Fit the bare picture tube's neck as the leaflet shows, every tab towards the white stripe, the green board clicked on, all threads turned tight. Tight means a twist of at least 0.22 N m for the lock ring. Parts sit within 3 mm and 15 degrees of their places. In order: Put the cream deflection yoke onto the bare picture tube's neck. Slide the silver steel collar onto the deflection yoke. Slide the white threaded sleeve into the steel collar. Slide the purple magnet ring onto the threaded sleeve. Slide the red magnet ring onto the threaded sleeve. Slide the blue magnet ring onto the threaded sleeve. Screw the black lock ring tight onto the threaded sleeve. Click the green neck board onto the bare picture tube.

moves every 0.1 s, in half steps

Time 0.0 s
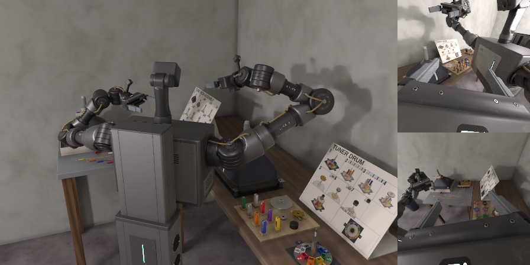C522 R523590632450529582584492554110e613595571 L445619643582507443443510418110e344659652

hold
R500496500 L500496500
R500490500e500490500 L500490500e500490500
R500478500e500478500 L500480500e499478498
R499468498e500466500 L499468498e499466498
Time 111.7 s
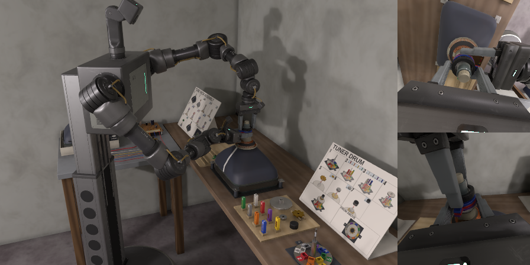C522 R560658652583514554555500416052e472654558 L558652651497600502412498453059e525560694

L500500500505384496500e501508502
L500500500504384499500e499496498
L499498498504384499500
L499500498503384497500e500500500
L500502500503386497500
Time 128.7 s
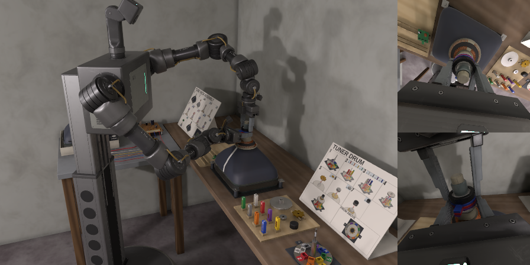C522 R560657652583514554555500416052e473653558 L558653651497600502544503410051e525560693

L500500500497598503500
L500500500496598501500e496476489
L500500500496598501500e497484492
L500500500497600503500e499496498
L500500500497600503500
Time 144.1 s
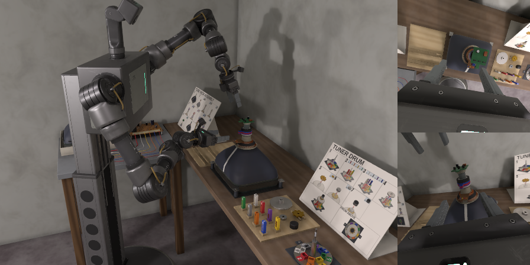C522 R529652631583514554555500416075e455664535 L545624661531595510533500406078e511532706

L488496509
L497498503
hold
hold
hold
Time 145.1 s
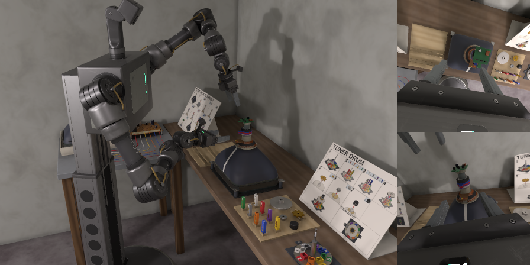C522 R529652631583514554555500416075e455664535 L544623662530595511533500406078e510532707

hold
hold
hold
hold
hold
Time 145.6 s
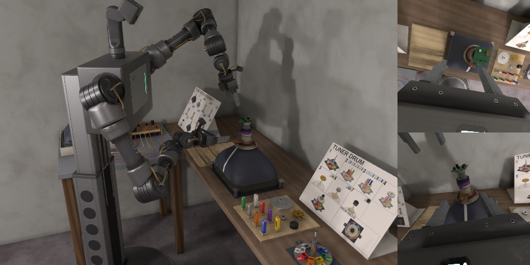C522 R529652631583514554555500416075e455664535 L544623662530595511533500406078e510532707

done
